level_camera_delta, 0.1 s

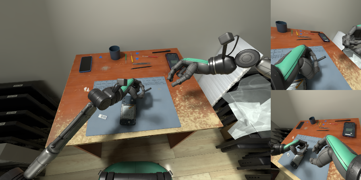R 143 333 309, -73 63 -28, -22 18 96, 20, tips 15 15 125, 21 50 123, 4 50 122, -9 33 67, -19 34 62. L 43 426 309, 80 60 0, 0 0 -100, 0, tips 18 -36 106, 19 -53 108, 7 -44 67, -10 -42 60, -21 -40 55. Base. Head 0 44. Camera 1258, 0 80 60, 100 0 0

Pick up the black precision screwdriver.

R469526507497498497499t500499500i500500500m500500500r500500499l501500500 L500500500500500500501t500498499i500503499m500500500r500500500l500500500 B500500500 E500500
